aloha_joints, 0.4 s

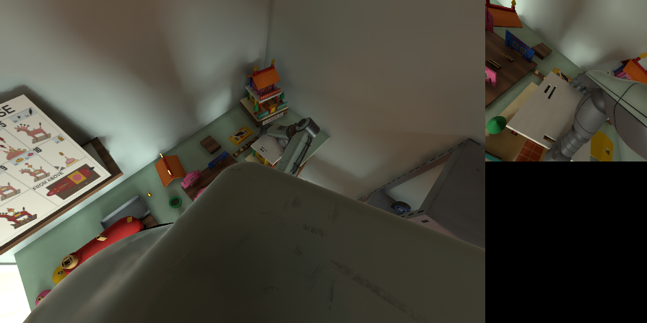R joints 97 31 66 36 -87 -73, 133 -614 114, 0 0 -100, 92 -39 0, 115, tips 20 -30 138, 27 141 139, 5 141 140, -16 141 136. Torso joints 675. Base. Head -66 61. Camera 57 -60 909, 20 -44 -87, -91 -41 0
[1.687, 0.549, 1.159, 0.621, -1.512, -1.267, 1.00, 0.020, -0.030, 0.138, 0.027, 0.141, 0.139, 0.005, 0.141, 0.140, -0.016, 0.141, 0.136, 0.675, 0.000, 0.000, 0.000, -1.152, 1.063]

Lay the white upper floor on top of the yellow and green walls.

[1.693, 0.554, 1.136, 0.636, -1.507, -1.275, 1.00, 0.018, -0.020, 0.142, 0.027, 0.133, 0.142, 0.005, 0.138, 0.141, -0.015, 0.136, 0.138, 0.675, 0.000, 0.000, 0.000, -1.151, 1.064]
